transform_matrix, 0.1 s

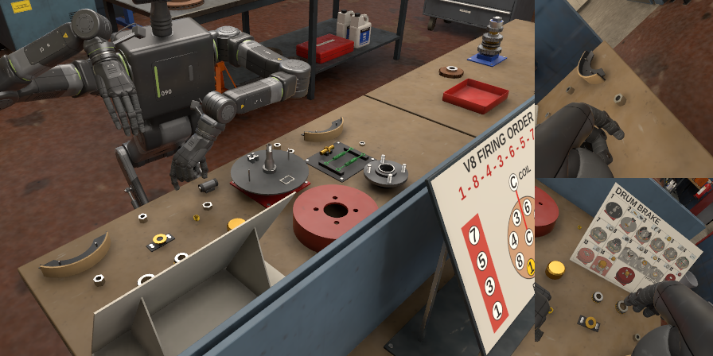R 418 -262 1112, -1 0 -100, 100 -3 -1, 96, tips 15 -12 123, 21 106 124, 4 106 125, -13 107 122, -28 104 102. L 434 -139 887, 0 0 -100, -6 100 0, 48, tips 15 -4 124, 15 -90 125, 6 -43 75, -10 -40 66, -21 -39 60. Base. Camera 1436 -537 1639, -68 44 -58, 56 83 -3
right matrix: 0.025 1.000 -0.005 0.418 1.000 -0.025 0.000 -0.262 -0.001 -0.005 -1.000 1.112; gripper: 0.096; thumb: 0.015 -0.012 0.123; index: 0.021 0.106 0.124; middle: 0.004 0.106 0.125; ring: -0.013 0.107 0.122; little: -0.028 0.104 0.102
left matrix: -0.998 -0.058 0.004 0.434 -0.058 0.998 0.000 -0.139 -0.004 -0.001 -1.000 0.887; gripper: 0.048; thumb: 0.015 -0.004 0.124; index: 0.015 -0.090 0.125; middle: 0.006 -0.043 0.075; ring: -0.010 -0.040 0.066; little: -0.021 -0.039 0.060
base: 0.000 0.000 0.000

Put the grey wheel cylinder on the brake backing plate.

right matrix: 0.025 1.000 -0.005 0.417 1.000 -0.025 -0.002 -0.260 -0.002 -0.005 -1.000 1.112
left matrix: -1.000 -0.031 -0.006 0.426 -0.031 1.000 0.001 -0.103 0.005 0.002 -1.000 0.893; middle: 0.006 -0.043 0.074; little: -0.021 -0.039 0.059
